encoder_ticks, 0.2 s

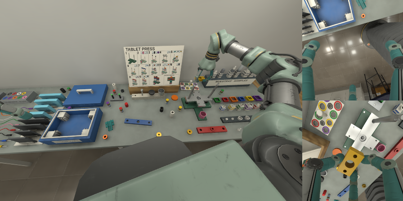R joints 86 64 -83 75 -129 114 -11, 506 -509 243, -1 1 -100, -97 26 1, 37, tips 0 -28 147, 21 15 145, -21 15 145. L joints 131 67 -96 122 -111 138 -83, 329 329 451, 0 0 -100, 0 -100 0, 142, tips 0 82 147, 71 -41 147, -71 -41 147. Torso joints 472. Base. Camera 97 -24 682, 59 -20 -78, -31 -95 0
3031,2779,1099,2904,576,3342,1918,37,0,-28,147,21,15,145,-21,15,145,3544,2808,955,3438,789,3616,1107,142,0,82,147,71,-41,147,-71,-41,147,472,0,0,2048

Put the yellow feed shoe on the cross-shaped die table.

2941,2759,1115,2790,611,3227,1878,22,0,-18,143,16,9,143,-17,8,143,3544,2808,955,3438,788,3617,1107,142,0,82,147,71,-41,147,-71,-41,147,472,0,0,2048
